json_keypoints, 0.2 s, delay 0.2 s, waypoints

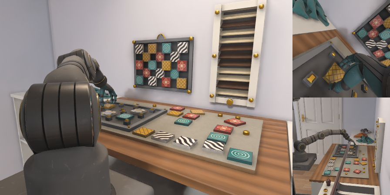R 571 412 41, 1 0 -100, 100 0 1, 57, tips 12 4 104, 18 72 105, 4 73 105. Base. Camera -114 -268 270, 82 53 -21, 54 -84 -1
{"arm": {"points": [570.3, 412.2, 161.4, 532.7, 412.0, 41.1, 609.3, 411.7, 41.6], "thumb": [12.0, 3.6, 104.4], "index": [17.9, 72.4, 105.2], "middle": [3.5, 73.2, 105.0]}, "base": [0.0, 0.0, 0.000]}

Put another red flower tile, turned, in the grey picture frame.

{"arm": {"points": [583.3, 321.0, 191.5, 541.2, 324.4, 71.2, 627.2, 316.6, 71.8], "thumb": [12.7, 0.0, 104.4], "index": [17.9, 78.1, 105.2], "middle": [3.6, 78.6, 105.0]}, "base": [-1.0, -0.4, 0.000]}
